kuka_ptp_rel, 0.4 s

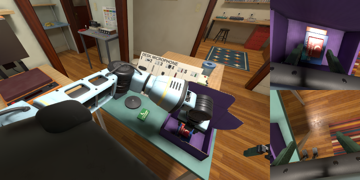R joints 113 52 -104 106 78 -71 57, 518 -267 928, 21 1 -98, 1 -100 -1, 108. L joints 103 12 -100 87 71 -75 79, 521 5 881, 22 -2 -97, 0 -100 2, 62. Torso joints 457. Base. Head 37 42. Camera 149 51 1379, 59 45 -67, 61 -80 0

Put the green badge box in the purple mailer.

R: PTP_REL {A1 0.19, A2 0.02, A3 0.09, A4 0.08, A5 0.06, A6 -0.14, A7 0.02}
L: PTP_REL {A1 4.36, A2 9.70, A3 1.74, A4 8.05, A5 5.85, A6 -2.75, A7 -2.34}
SET_torso({t1 -0.9})
